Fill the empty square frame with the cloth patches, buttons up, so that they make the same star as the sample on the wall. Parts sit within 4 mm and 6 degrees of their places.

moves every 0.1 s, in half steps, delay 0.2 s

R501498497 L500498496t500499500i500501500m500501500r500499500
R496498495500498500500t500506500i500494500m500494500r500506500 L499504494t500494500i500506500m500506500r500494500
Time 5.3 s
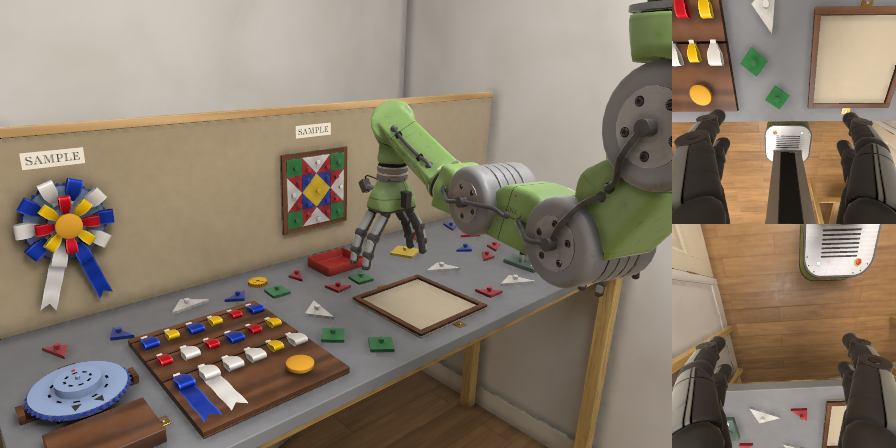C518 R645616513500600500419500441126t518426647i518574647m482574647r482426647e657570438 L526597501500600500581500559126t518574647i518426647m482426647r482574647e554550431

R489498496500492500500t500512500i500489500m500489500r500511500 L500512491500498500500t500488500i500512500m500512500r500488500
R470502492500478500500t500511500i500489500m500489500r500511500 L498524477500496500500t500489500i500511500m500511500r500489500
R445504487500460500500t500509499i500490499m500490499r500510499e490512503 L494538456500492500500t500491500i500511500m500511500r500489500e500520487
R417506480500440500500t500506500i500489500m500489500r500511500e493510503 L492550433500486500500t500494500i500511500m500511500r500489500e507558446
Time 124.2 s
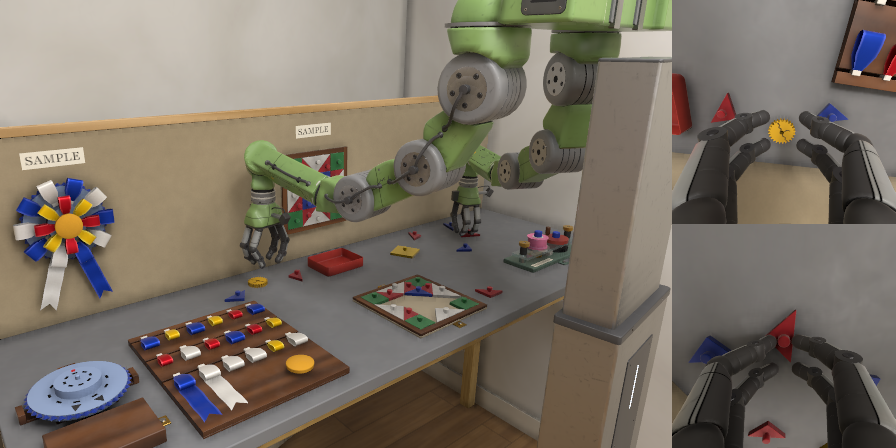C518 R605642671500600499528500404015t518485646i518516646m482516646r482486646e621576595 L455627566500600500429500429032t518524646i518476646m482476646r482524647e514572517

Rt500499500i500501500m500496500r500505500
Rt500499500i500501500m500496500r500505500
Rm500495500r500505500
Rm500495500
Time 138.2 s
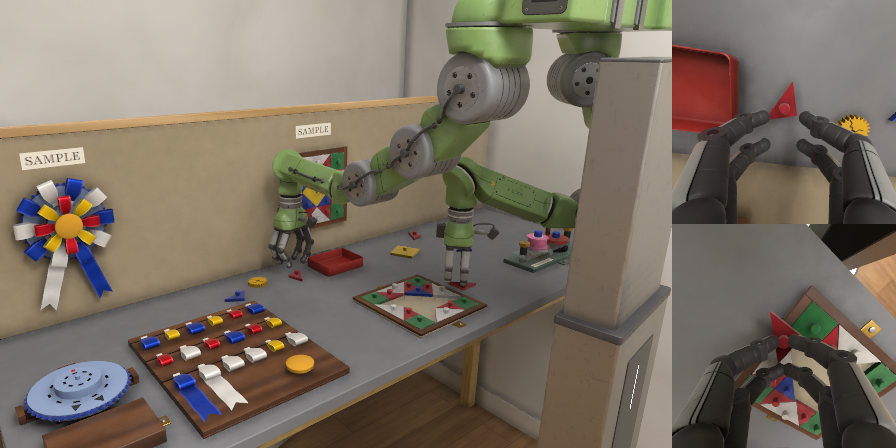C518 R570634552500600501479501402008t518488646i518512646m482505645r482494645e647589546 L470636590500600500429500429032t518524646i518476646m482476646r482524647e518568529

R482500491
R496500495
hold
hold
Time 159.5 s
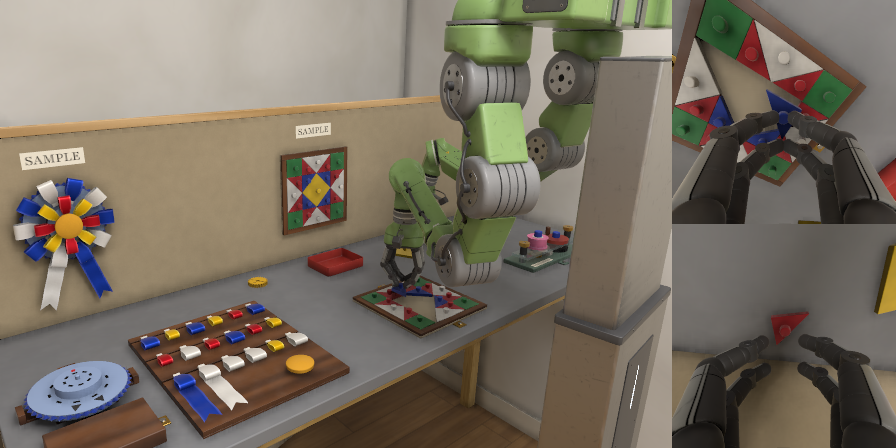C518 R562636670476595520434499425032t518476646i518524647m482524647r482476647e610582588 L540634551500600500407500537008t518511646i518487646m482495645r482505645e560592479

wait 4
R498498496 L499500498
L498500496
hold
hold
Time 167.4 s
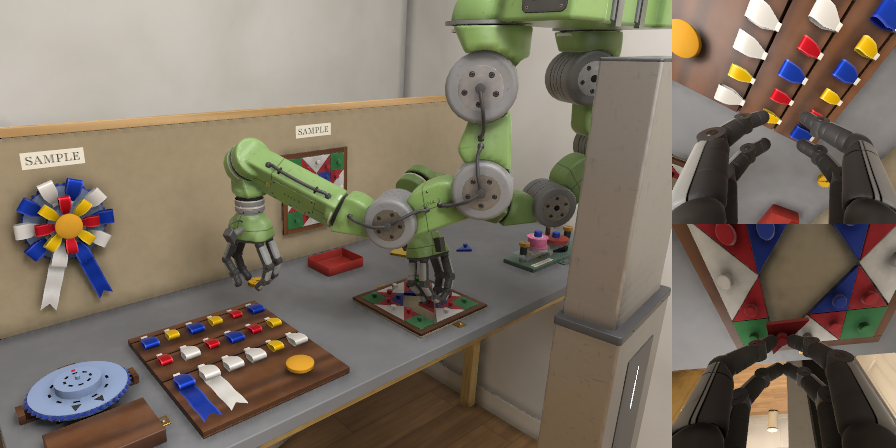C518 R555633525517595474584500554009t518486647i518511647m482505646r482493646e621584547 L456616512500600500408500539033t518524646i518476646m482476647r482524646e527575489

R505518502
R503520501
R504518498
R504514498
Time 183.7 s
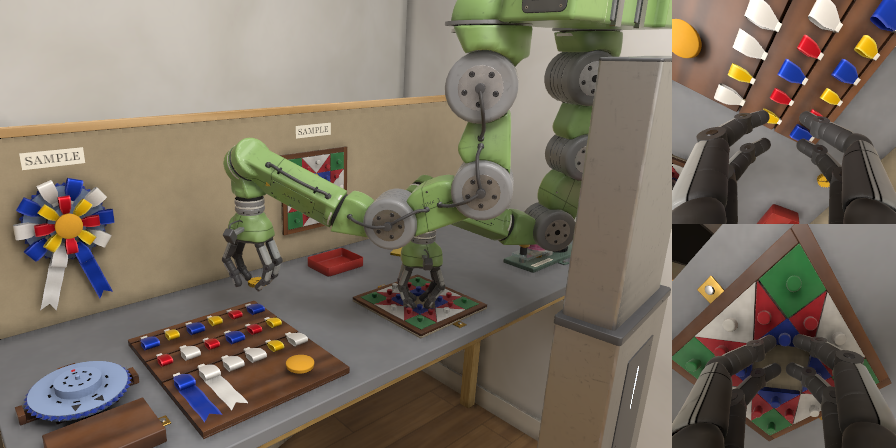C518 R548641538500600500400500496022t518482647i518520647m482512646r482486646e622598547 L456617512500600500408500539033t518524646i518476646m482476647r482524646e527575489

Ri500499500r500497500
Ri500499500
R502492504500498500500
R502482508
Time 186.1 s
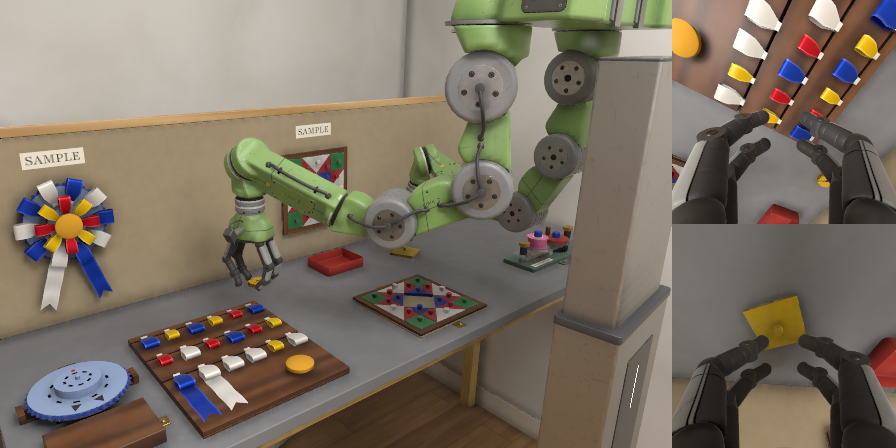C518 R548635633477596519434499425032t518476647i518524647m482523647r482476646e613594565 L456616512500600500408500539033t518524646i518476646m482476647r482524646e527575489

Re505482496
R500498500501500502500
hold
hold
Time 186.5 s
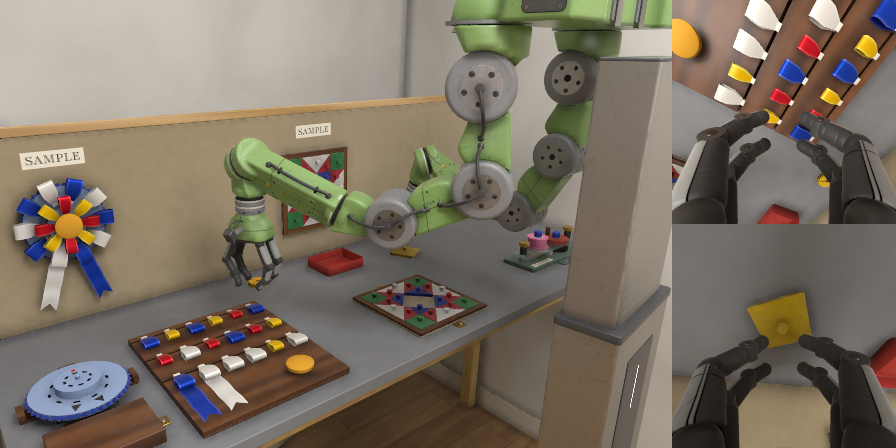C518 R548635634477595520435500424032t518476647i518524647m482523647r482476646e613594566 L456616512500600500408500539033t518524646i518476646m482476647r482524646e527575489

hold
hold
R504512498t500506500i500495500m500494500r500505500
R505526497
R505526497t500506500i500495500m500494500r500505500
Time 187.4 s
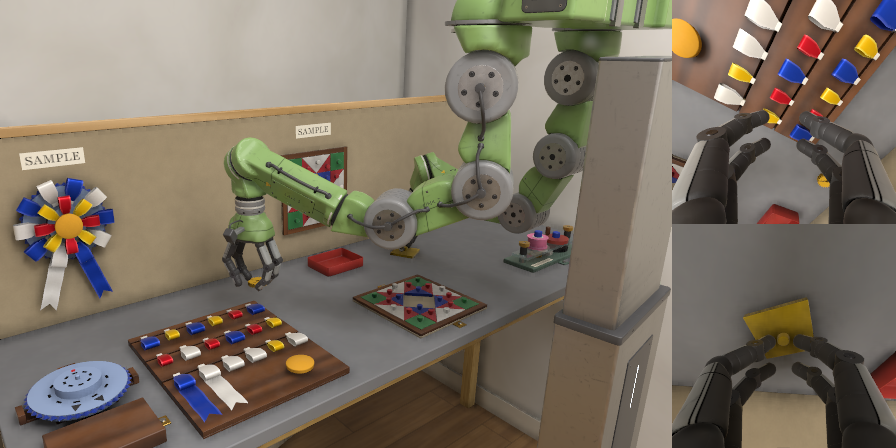C518 R549641634477595520435500424017t518485647i518518647m482516647r482483647e614595565 L456616512500600500408500539033t518524646i518476646m482476647r482524646e527575489

Rt500506500i500495500m500494500r500505500
Rt500500499i500500499m500494499r500505500
Ri500500499m500494499r500505500
Rr500505500
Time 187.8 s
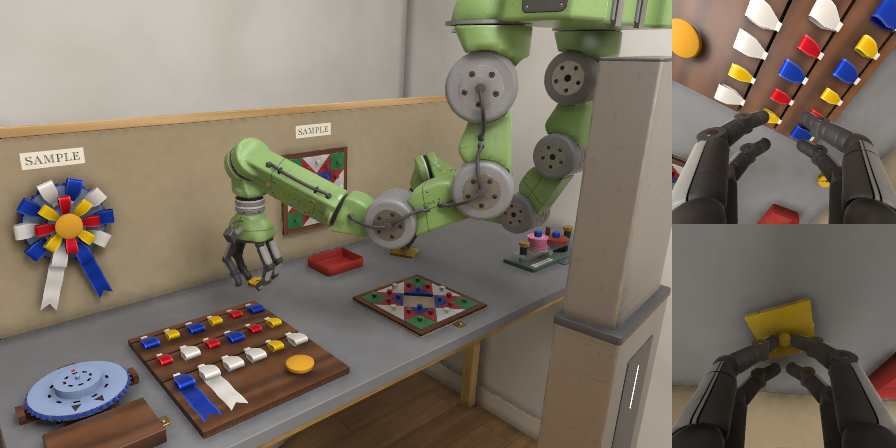C518 R549640634477595520435500424010t518489648i518515647m482509647r482489647e614595565 L456616512500600500408500539033t518524646i518476646m482476647r482524646e527575489

Rm500498500r500505500
Rt500505498i500494498m500495497r500505497
Rt500509497i500488496m500488494r500511494
Rt500512495i500483493m500483491r500515491
hold
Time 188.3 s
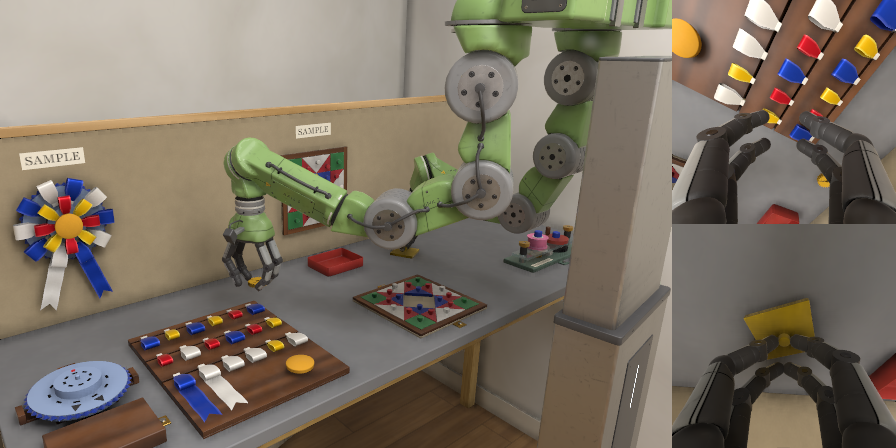C518 R549641634477595520435500424011t518488646i518515646m482506647r482493647e614595565 L456616512500600500408500539033t518524646i518476646m482476647r482524646e527575489

hold
R502488499t500506498i500492497m500492496r500507497
R502474495t500504499i500494498m500494498r500506498
R501460484500498500500
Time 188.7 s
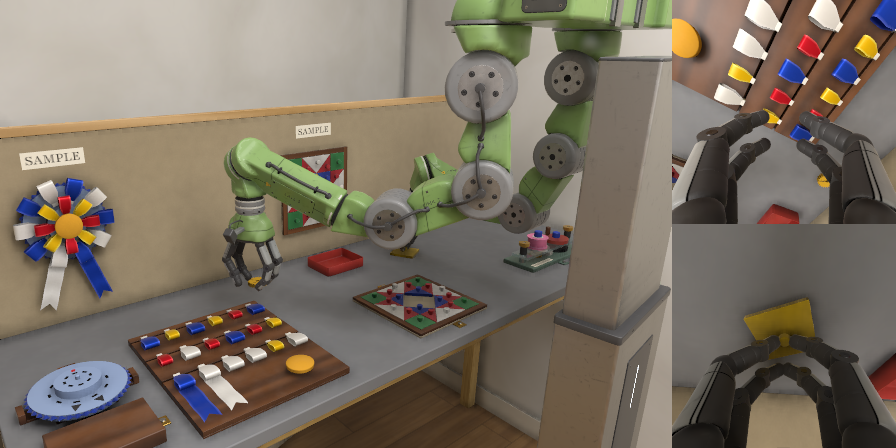C518 R549641634477595520435500424008t518489646i518513646m482504646r482493646e614595565 L456616512500600500408500539033t518524646i518476646m482476647r482524646e527575489

R501452466500496500500t500505498m500494497
R501452437500494500500t500506497i500493497m500492496
R499460411500490500500t500507497i500491497m500491496r500509496
R498474394500488500500t500508497i500489496m500489495r500511495
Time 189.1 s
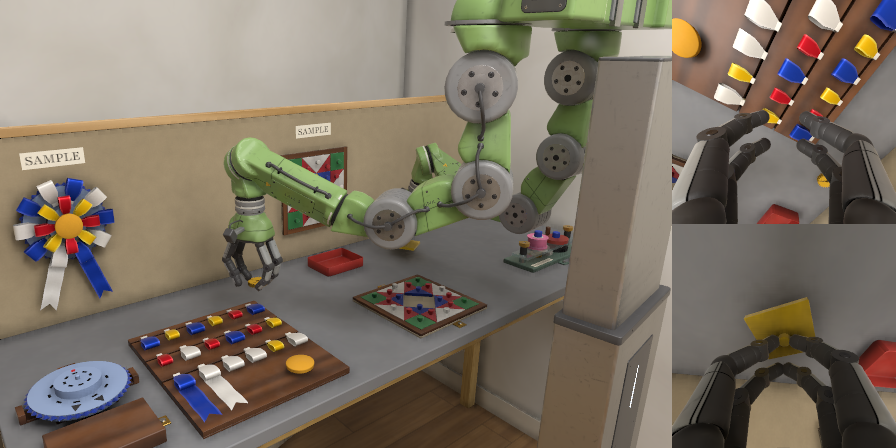C518 R549632629476595520436500423009t518488647i518514646m482505646r482492646e615594564 L456616512500600500408500539033t518524646i518476646m482476647r482524646e527575489

R497490384500488500500t500509496i500487495m500488494r500513494
R498500381500488500500t500510496i500485494m500486493r500514493
R498506381499488498500t500511495i500484493m500485492r500515492
R499508383497486499500
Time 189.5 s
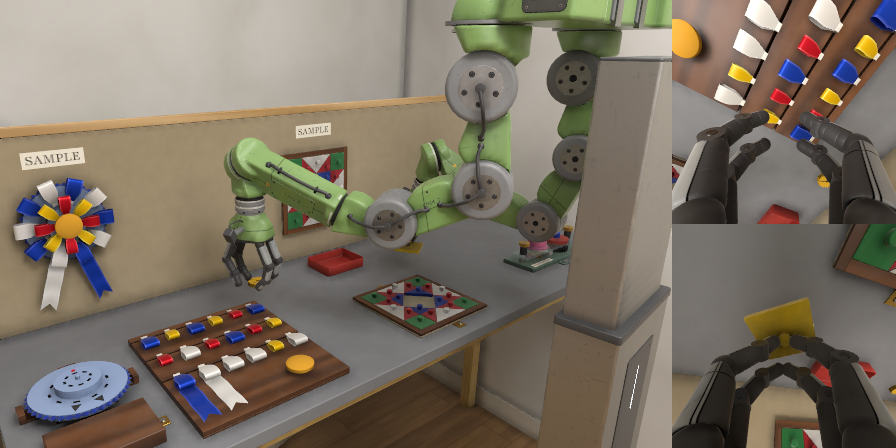C518 R548627605474595518443501418008t518489646i518514646m482504646r482493646e621596554 L456616511500600500408500539033t518524646i518476646m482476647r482524646e527575489

R501510382498486501500
R501512382498486501500r500515493
R498512381498486501500
R499512383498488501500
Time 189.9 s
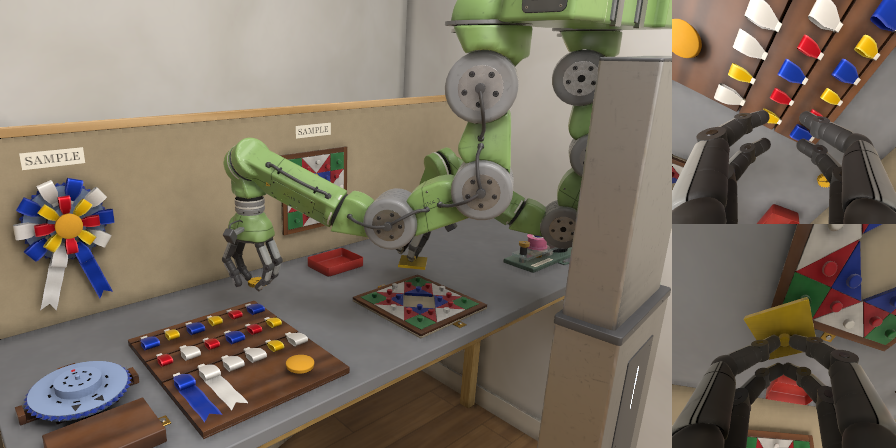C518 R547629580473595516451501413008t518489646i518513646m482504646r482493646e631597547 L456617512500600500408500539033t518524646i518476646m482476647r482524646e527575489

R499512387498488501500
R500512402497488499500
R501510424497490499500
R502508453
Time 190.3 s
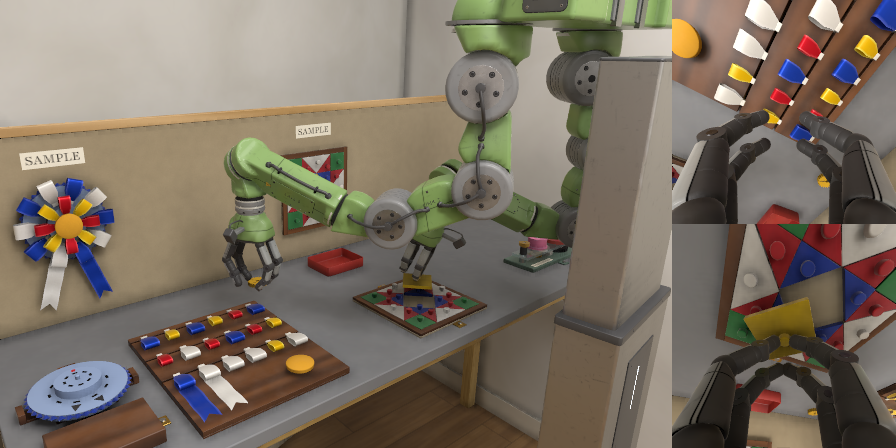C518 R546631555472595514459501409008t518489646i518513646m482504646r482493646e637597548 L456616512500600500408500539033t518524646i518476646m482476647r482524646e527575489

R501504475
R500500491498498501500t500509496i500487495m500487494r500513494
Rt500505498i500492497m500492497r500508497
Ri500494498m500494498r500506498
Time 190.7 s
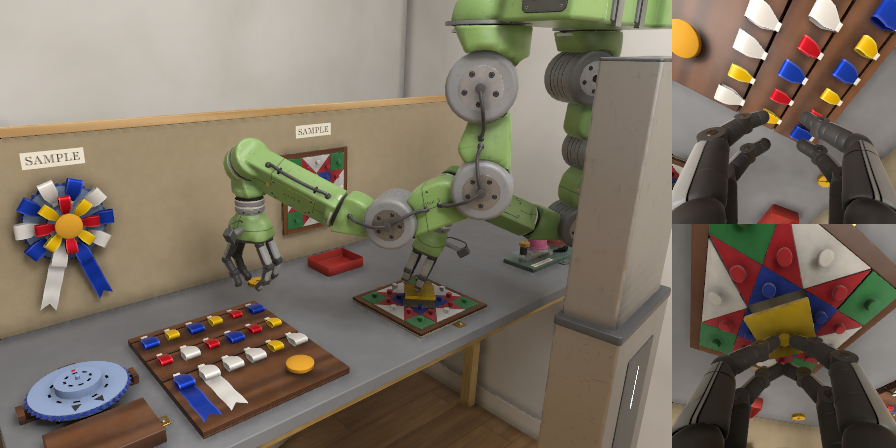C518 R546633546472595512462501407008t518489646i518513646m482504646r482493646e636597549 L456617512500600500408500539033t518524646i518476646m482476647r482524646e526575489

Rt500505498m500494497
Rt500505498
Ri500493497
hold
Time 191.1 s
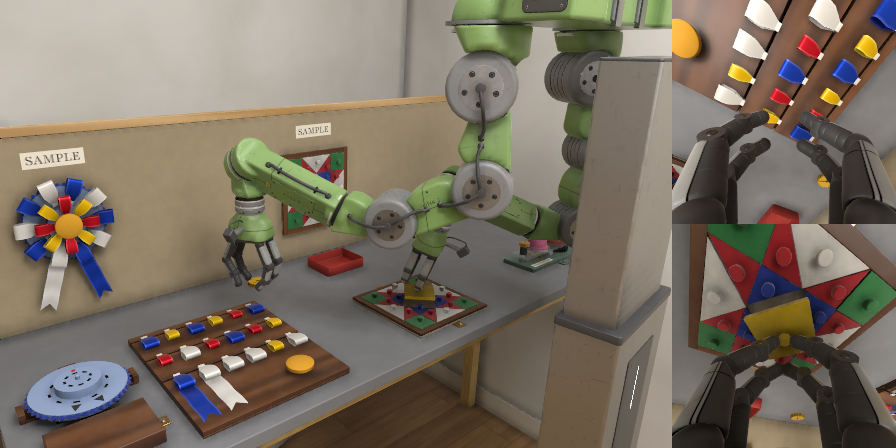C518 R546633546471595512463500407009t518489646i518514646m482505646r482492646e636597549 L456616512500600500408500539033t518524646i518476646m482476647r482524646e527575489

hold
R505510502500502500500
R506518504500504500500
R505522502
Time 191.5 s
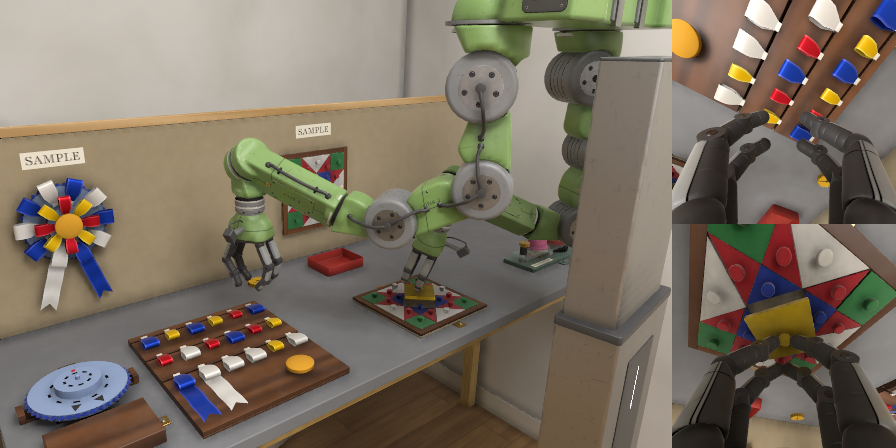C518 R546633546471595512462500407009t518489646i518514646m482505646r482492646e636597549 L456616512500600500408500539033t518524646i518476646m482476647r482524646e527575489

R503522501
R502518499
R503514501
R502508499
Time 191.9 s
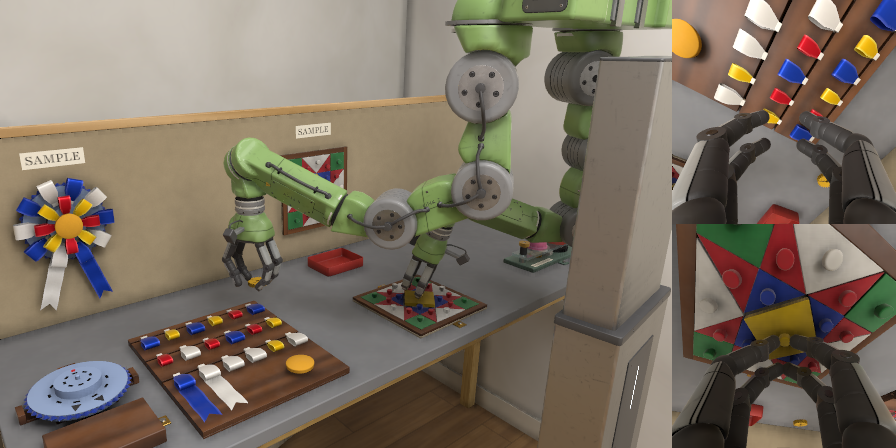C518 R546638547472595512461500408009t518489646i518514646m482505646r482492646e638597549 L456616512500600500408500539033t518524646i518476646m482476647r482524646e527575489

hold
R502500499
R503500501
hold
hold
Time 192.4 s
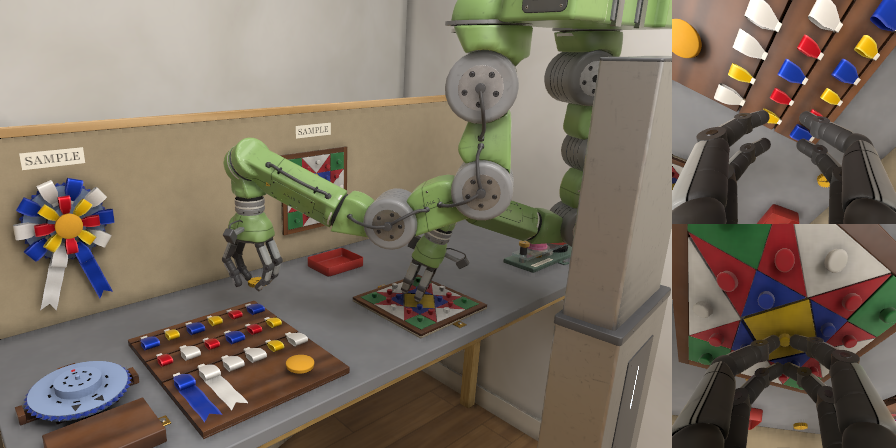C518 R546639547472595512461500408009t518489646i518514646m482505646r482492646e638597549 L456616512500600500408500539033t518524646i518476646m482476647r482524646e527575489

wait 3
Rt500502499i500496499m500497499r500503499
Rt500499500i500499500m500499500r500501500
Ri500501500m500501500r500499500
Rt500499500i500502500m500502500r500498500
Rt500498500i500503500r500498500
Rt500497500i500503500m500503500r500497500
Rt500490500i500510500m500513500r500489500
Rt500485500i500515500m500516500r500486500
Rt500486500i500515500r500489500
Rt500493500i500512500m500508500
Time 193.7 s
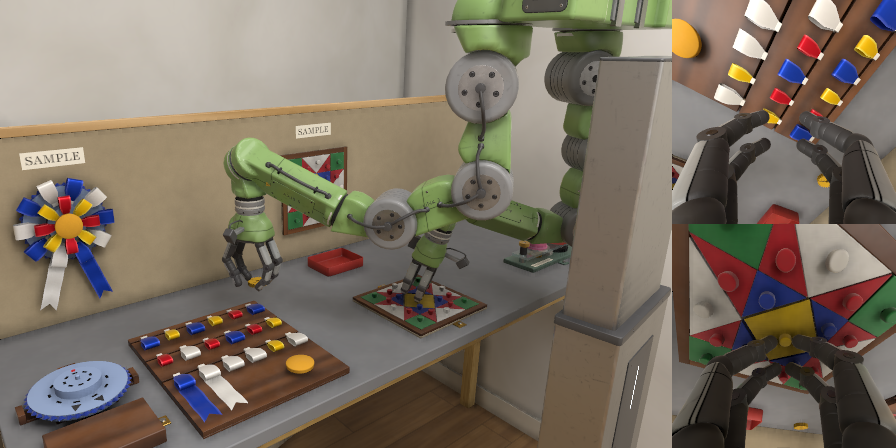C518 R546639547472595512461500408019t518484646i518519646m482510647r482487647e638597549 L456616512500600500408500539033t518524646i518476646m482476647r482524646e527575489

Rt500502500i500508500
Rt500505500
Ri500502501
Ri500499501
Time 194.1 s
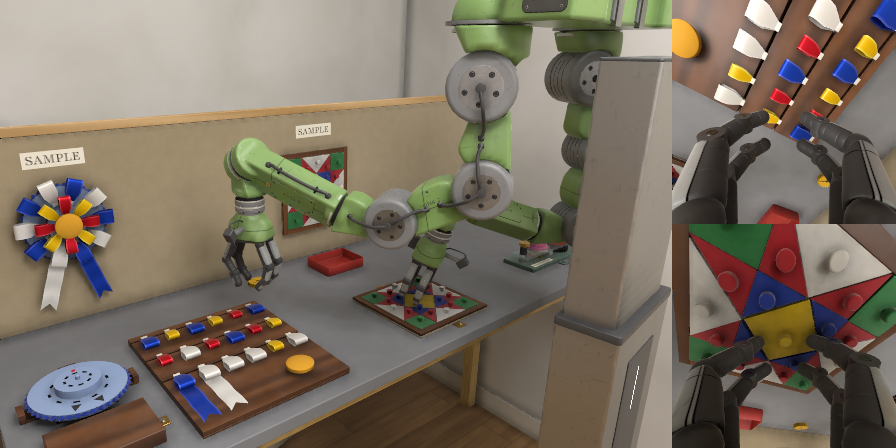C518 R546639547472595512461500408045t518472646i518533646m482523647r482477647e639597549 L456616512500600500408500539033t518524646i518476646m482476647r482524646e527575489

Ri500497501
Ri500491500
Rt500502500i500496500m500495499r500504499
Rt500507498i500490498m500489497r500511497
R503494501t500512496i500486496m500483494r500516494
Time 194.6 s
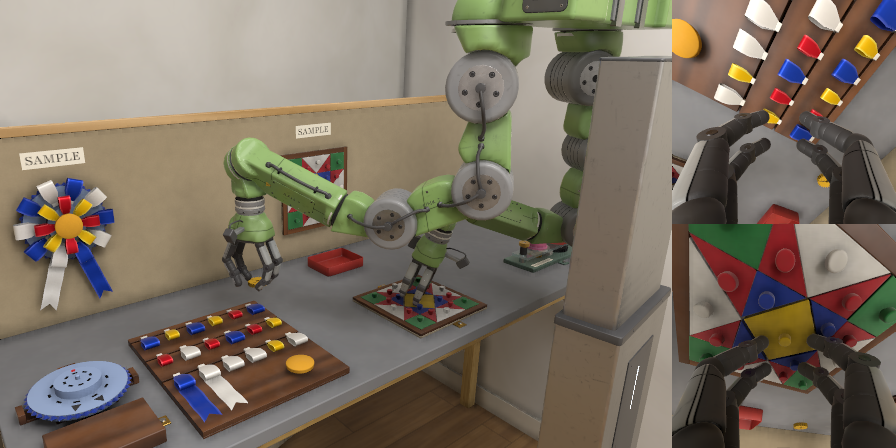C518 R546639546472595512461500408040t518476646i518532647m482524647r482476647e638597549 L456616512500600500408500539033t518524646i518476646m482476647r482524646e527575489

R502484499499500498500t500497501i500494501m500504501r500496501
R500468500497500493500t500493502i500500502m500510503
R499452503496500487500
R499440503492500479500r500495501
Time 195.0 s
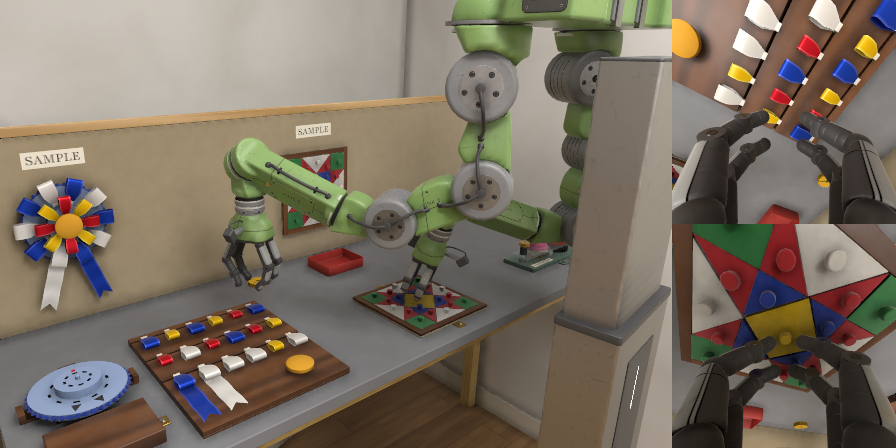C518 R546638547472595512461500408020t518484644i518520644m482513643r482487643e638597549 L456616512500600500408500539033t518524646i518476646m482476647r482524646e527575489

R498432501489500472500i500501500
R496434500490500474500
R495442498490500480500
R499450498492500484500
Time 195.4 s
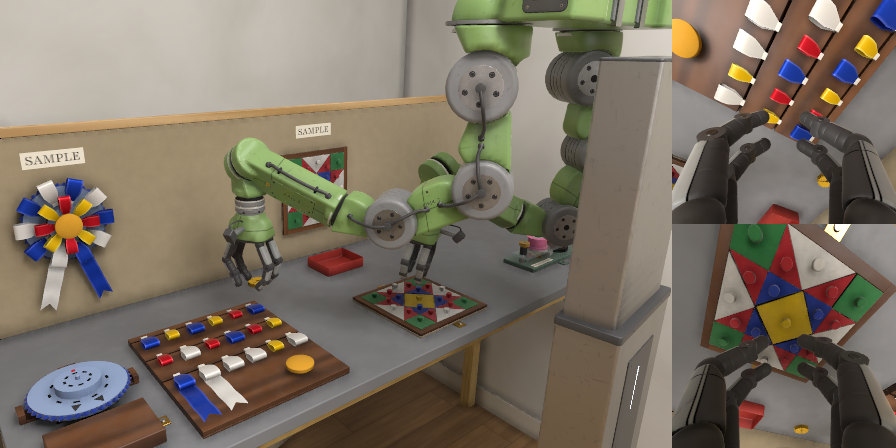C518 R546626547486599506461500408031t518476646i518523647m482524647r482476647e625595547 L456616512500600500408500539033t518524646i518476646m482476647r482524646e527575489

R503462501497500488500
R504470500497500495500
R502482499
hold
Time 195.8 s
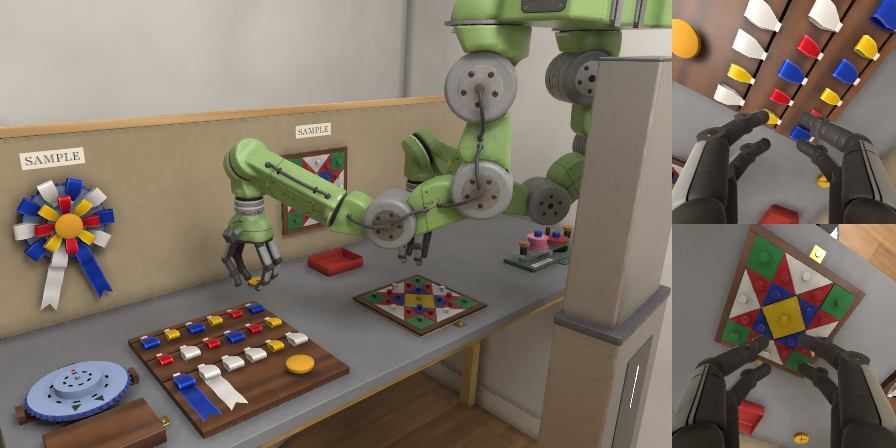C518 R546615547499600501461500408032t518476646i518524647m482524647r482476647e618582547 L456617512500600500408500539033t518524646i518476646m482476647r482524646e527575489

hold
hold
hold
hold
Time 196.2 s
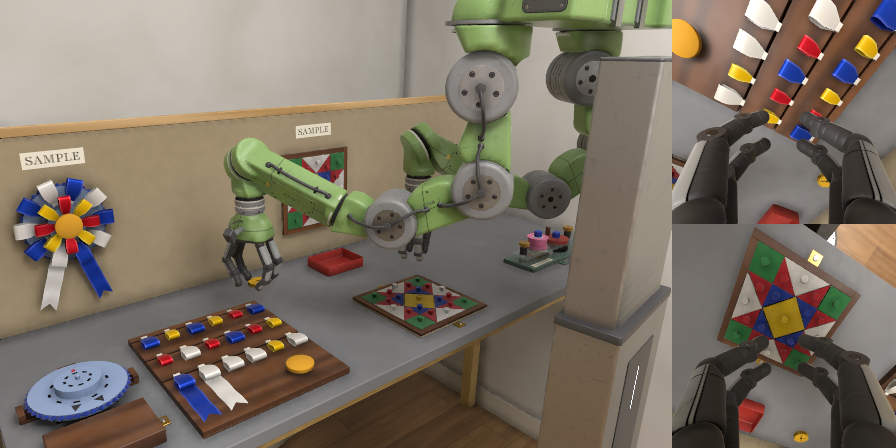C518 R546613547500600500461500408032t518476646i518524647m482524647r482476647e618579547 L456617512500600500408500539033t518524646i518476646m482476647r482524646e527575489

hold
hold
hold
hold
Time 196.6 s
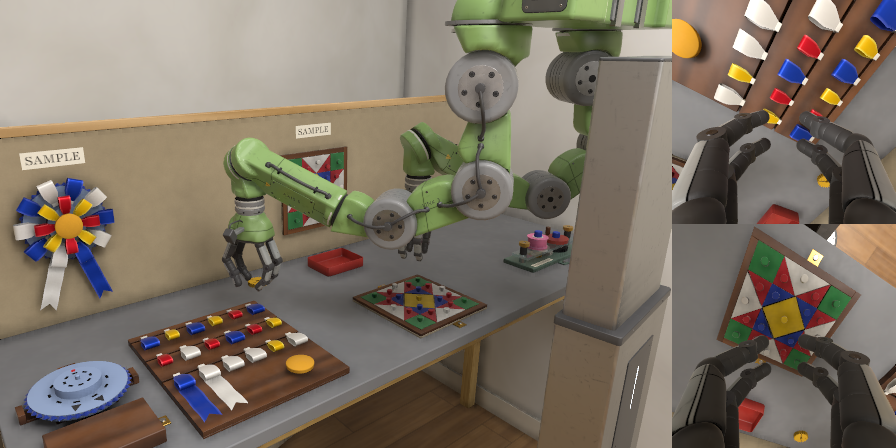C518 R546613547500600500461500408032t518476646i518524647m482524647r482476647e618579547 L456616512500600500408500539033t518524646i518476646m482476647r482524646e527575489

hold
hold
hold
hold
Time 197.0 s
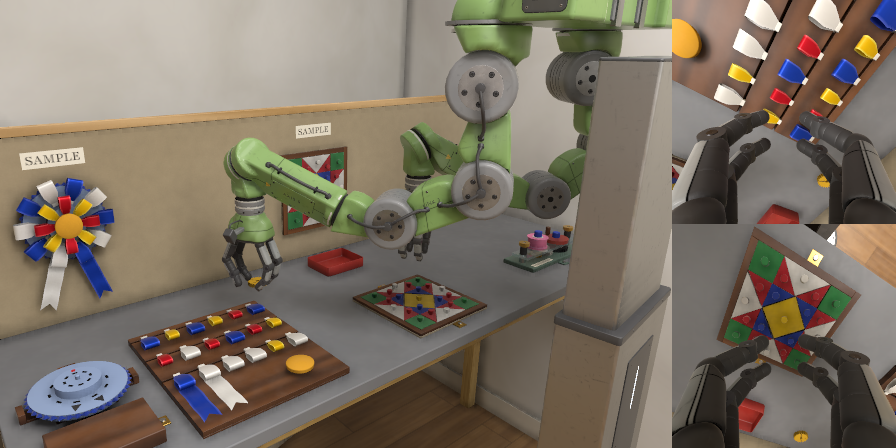C518 R545613547500600500461500408032t518476646i518524647m482524647r482476647e618579547 L456617512500600500408500539033t518524646i518476646m482476647r482524646e527575489

done
